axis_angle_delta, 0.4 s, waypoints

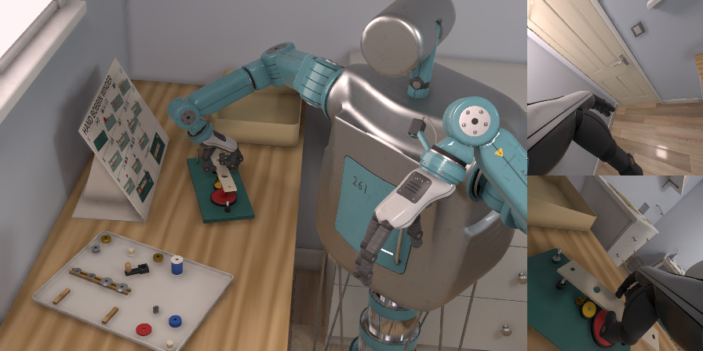R 86 -555 83, 0 0 -100, -89 45 0, 16, tips 17 25 107, 18 67 108, 6 45 63. L 426 267 504, 0 0 -100, -100 0 0, 96, tips 15 12 123, 21 -106 124, 4 -106 125. Base. Camera 1133 766 1188, -56 -62 -55, -76 65 5

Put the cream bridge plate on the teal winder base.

right position: -0.1 -0.3 -1.2; rotation: -0.66 -0.23 -0.71 2.2; gripper: 0.1; thumb: 0.0 1.0 -0.4; index: 0.2 -1.0 -0.4; middle: 0.0 0.0 0.0
